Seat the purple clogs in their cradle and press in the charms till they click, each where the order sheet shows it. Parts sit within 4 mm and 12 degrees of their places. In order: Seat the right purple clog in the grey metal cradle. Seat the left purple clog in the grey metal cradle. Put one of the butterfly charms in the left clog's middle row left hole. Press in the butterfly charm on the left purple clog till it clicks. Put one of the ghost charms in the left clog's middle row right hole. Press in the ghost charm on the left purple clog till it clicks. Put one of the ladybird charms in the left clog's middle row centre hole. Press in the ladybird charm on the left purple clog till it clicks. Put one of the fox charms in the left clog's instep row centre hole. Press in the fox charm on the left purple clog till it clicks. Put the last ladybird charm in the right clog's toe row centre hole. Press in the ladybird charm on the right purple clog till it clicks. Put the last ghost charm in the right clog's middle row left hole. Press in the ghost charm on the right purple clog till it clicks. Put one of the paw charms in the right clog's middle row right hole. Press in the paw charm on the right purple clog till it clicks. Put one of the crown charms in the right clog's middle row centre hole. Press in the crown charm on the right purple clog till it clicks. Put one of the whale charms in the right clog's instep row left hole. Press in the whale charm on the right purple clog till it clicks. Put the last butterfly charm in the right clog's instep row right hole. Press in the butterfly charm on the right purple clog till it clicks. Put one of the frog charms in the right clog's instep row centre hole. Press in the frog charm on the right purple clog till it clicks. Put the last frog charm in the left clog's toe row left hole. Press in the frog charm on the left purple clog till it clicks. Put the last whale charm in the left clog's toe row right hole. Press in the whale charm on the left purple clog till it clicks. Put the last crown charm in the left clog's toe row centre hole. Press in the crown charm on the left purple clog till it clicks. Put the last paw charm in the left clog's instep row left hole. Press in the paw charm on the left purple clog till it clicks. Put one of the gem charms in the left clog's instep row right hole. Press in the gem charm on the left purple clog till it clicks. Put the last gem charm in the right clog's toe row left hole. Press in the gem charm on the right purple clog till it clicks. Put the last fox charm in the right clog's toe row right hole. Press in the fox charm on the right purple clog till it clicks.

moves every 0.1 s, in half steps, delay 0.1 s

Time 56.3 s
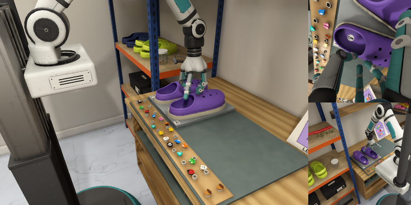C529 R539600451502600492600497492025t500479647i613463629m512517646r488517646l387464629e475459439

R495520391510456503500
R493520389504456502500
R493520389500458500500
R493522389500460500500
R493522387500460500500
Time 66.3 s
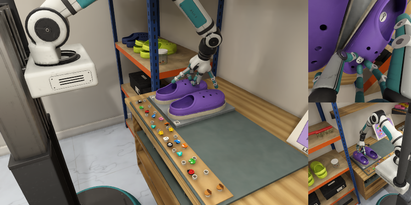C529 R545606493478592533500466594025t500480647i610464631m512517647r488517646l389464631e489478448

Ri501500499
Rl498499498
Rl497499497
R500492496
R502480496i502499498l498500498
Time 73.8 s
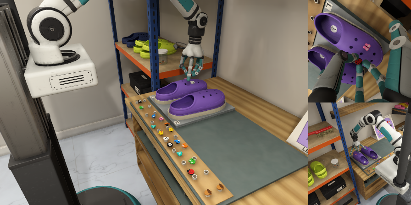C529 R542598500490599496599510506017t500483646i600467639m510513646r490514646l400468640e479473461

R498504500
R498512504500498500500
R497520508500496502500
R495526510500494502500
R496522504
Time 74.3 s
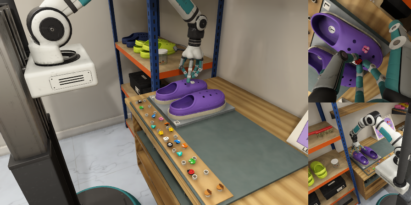C529 R542602502490599496599511508017t500483646i600467639m510513646r490514646l400468640e480475462

R496514498
R498504496
hold
hold
Rt500502499m499499499r501499499
Rt500501500m501500500r501500500
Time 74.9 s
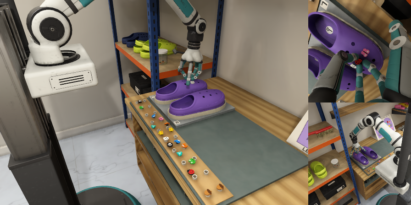C529 R542605502490599495599511509017t500483646i600467639m509512646r490514646l400468640e481477463

Rt500499500r500501500
Rm501501500r499501500
Rt500499500
Rt500498500m501502500r499501500
Rt500497500m502503500r498502500
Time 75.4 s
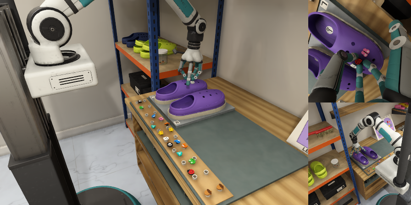C529 R542605502490599495599511509020t500481646i600467639m510513646r489515646l400468640e481477463

Rt500498500
Ri504499498m502503500l496499497
Ri507498495l492497494
Ri508497494r500501500l490497492
R498496498t500499500i508497494l492497493
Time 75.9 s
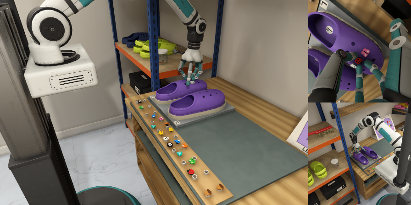C529 R542605502490599495599511509026t500479646i604466637m513517646r487517646l397467637e481478463

Ri506498495l495498495
Ri504499497l497499497
Rl498499498
hold
hold
R506486499
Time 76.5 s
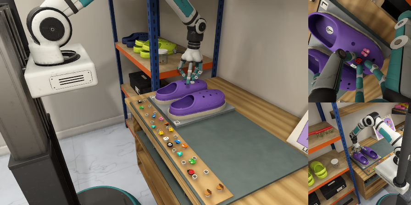C529 R542605502490599495599511509027t500478646i613463629m513517646r487517646l388463630e481477463

R512478497
R521486496
R525500494500500498500
R517508496
R502512496
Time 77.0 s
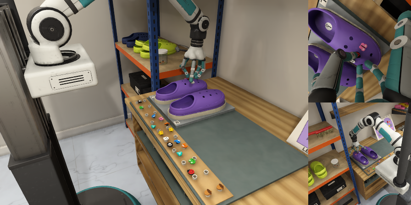C529 R546602502490599495599510509027t500478646i613463629m513517646r487517646l388463629e482478463

R496514496
R496516496
R496522496
R496526496t500498502
R498526496
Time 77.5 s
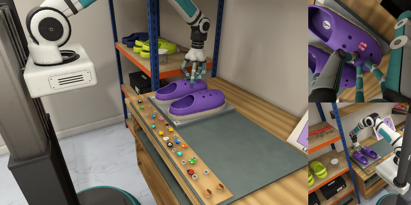C529 R546604502490599496599510509026t500480645i613463629m513517646r487517646l388463629e483480463

Rt500496503
Rt500496504
Rt500495504
R498522496
R498512496t500494504
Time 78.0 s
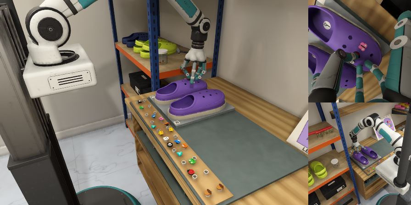C529 R546604502489599496599511509026t500481645i613463629m513517646r487517646l388463629e483481463

R499494494500498496500t500494505
R497462486502486498500t500494504
R493432471504474498500t500494503
R486436440504462498500t500501499
R479464413504454498500t500503497
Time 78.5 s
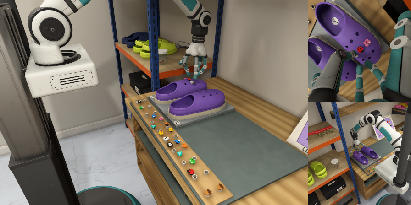C529 R546595498491600496597510523030t500474649i613463629m513517646r487518646l388463629e481474460

R478494401506448499500
R478512401506444497500
R478520403506440497500t500501500
R477520407504438496500
R477518407505438494500
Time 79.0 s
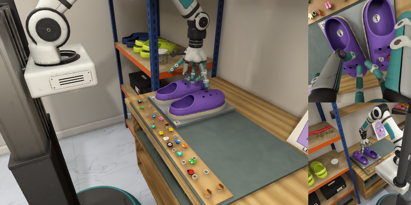C529 R540596472495600498573505568027t500478647i613463629m513517646r487518646l388463629e476462448

R479518407505436494500
R479518409502434496500
R479520409500434496500
R479520409500436498500
R479520409500436498500
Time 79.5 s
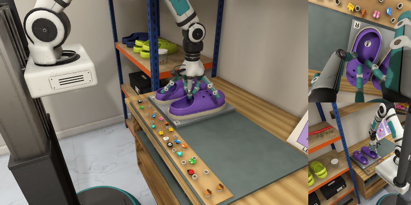C529 R535602448500600500521500598027t500478647i613463629m513517646r487518646l388463629e475458436

R479520409500436500500
R477520407500436500500
R477520405498438500500
R478522403498442500500
R478524401500446500500
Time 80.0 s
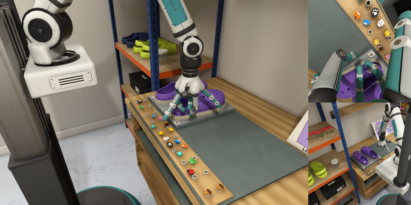C529 R529607423500600500463500593027t500478647i613463629m513517646r487518646l388463629e476457424

R476526401500450500500
R477534411498458500500
R481544426498468500500
R489542455
R494532483498496500500
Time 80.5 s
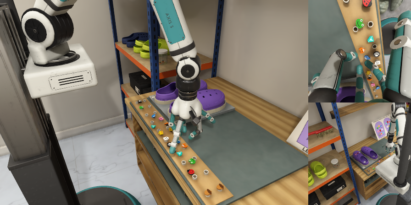C529 R524617399499600501431499572027t500478647i613463629m513517646r487518646l388463629e480462410

R498516498
hold
R498498502500500498500
hold
R498498500
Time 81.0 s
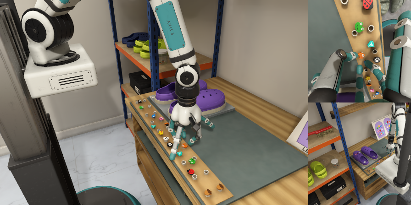C529 R524621399500600500431500572027t500478647i613463629m513517646r487518646l388463629e482465408

R498500498
R497506494500502500500
R493514491
R495520493500502500500
R496520496
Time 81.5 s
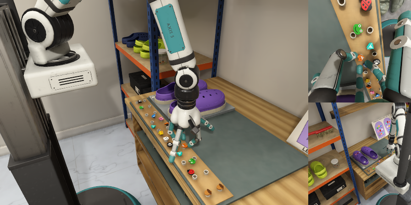C529 R523623398500600500431500573027t500478647i613463629m513517646r487518646l388463629e483467407

R496512498
hold
hold
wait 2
R498500502
R500500504
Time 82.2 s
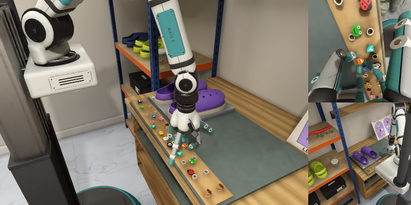C529 R523625397500600500432500573027t500478647i613463629m513517646r487518646l388463629e484469406

hold
R498498500
hold
hold
Rt500504500m498498500r502497500
Rt500505500m496495500r503496500
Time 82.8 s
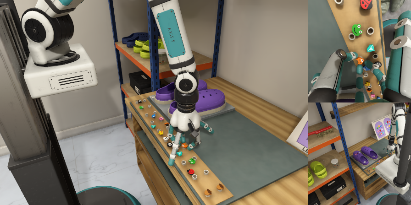C529 R523625397500600500432500573027t500478647i613463629m513517646r487518646l388463629e485469407

Rt500506500m497497500
Rt500506500m497496500r503496500
Rm497496500r503496500
Rt500502499m499499499r501499499
Rt500504497i498501502m498497497r502497497l503501503
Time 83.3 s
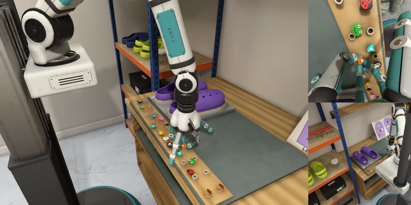C529 R523625397500600500432500573017t500484648i613463629m510514647r490514648l388463629e485469407

Ri496501504l505502504
R498490500i495502504r502497498l506502505
R498474500i495501504m498498499l506502505
R501452514
R506432541l505502504
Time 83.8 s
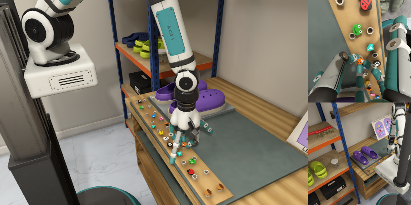C529 R523623397500600500432500573016t500485647i605466636m510513646r490514646l394465634e483467407

R515428572i502500499l505502504
R520442601
R522456617
R524462621
R522466623
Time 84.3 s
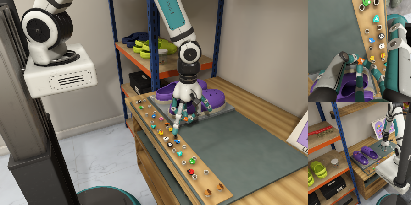C529 R528606422500600499432500573017t500485647i605466636m510514646r490514646l400467639e475456424

R518470624
R516470624
R510472624502498502500
R507472625
R505474625500500504500
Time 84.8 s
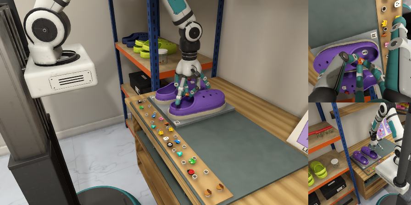C529 R532599453499600499431500573017t500485647i606466636m510514646r490514646l400467639e472456437

R503474625
R503476625
R502482621
R503496611502498502500
R502512583
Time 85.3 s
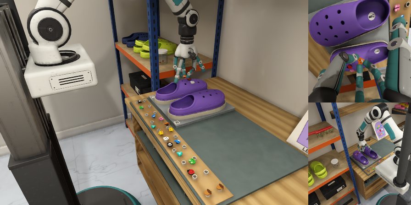C529 R534593487498600498431500573017t500485647i606466636m510514646r490514646l400467639e471460453

R500526540502500500500
R499524508
R498510498
hold
hold
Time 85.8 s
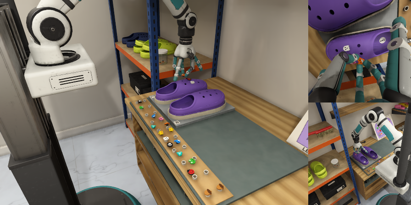C529 R534598499497600499431499572017t500485647i606466636m510514646r490514646l400467639e473465459

hold
hold
R499498494
hold
hold
R500498496
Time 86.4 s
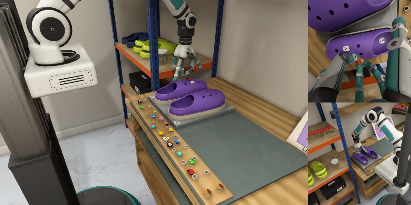C529 R534598499497600499431499572017t500485647i606466636m510514646r490514646l400467639e473465459

hold
hold
R498504496498500502500
R496512496496500504500
R496522496496500504500
R496526496496498504500i499500500m498496498r502498499
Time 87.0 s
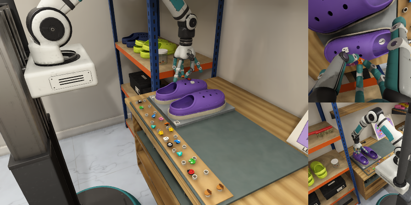C529 R534600498495600497431499572017t500485647i606466636m510514646r490514646l400467639e474467460

R496522496498498504500
R498512498i498500501
Ri496501503m498497498
hold
hold
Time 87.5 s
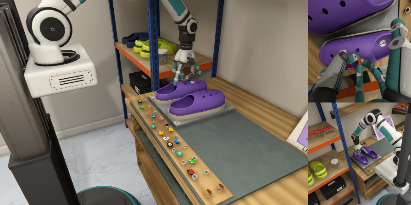C529 R533604498493600495430499572017t500485647i602467638m510513646r490514646l400467639e476470461

Rt500502499i499500500m499499499r501499499
Rt500499500i502499498m500500501r500499500
Rm500501500r500501500
Rm500501500r499501500
Rt500499500m501501500
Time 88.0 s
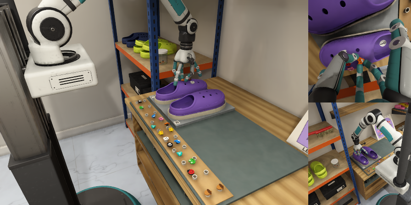C529 R533604498493600495430499572019t500483647i602467637m511514647r490515647l400467639e476470461

Rm501501500r499501500
Rt500497500m502503500r498503500
Rt500496500i504499497m501502500r498502500l495498497
Ri507498495l492497493
Ri507498495l491497492
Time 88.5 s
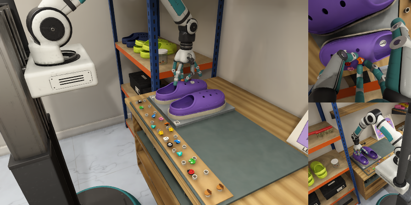C529 R533604498493600495430499572025t500480647i604466636m512517647r488517646l398467638e476470461

Ri506498495l492498493
Rl494498495
Ri502499498
Ri502500498
hold
Ri501500499
hold
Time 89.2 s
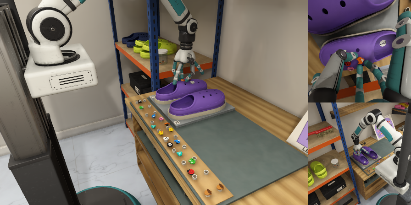C529 R533604498493600495430499572026t500479647i612464629m512517647r488517647l388463629e476470461

R498492496
R500484496
R494482501502500498500
R483486508504500496500
R479492512505500494500
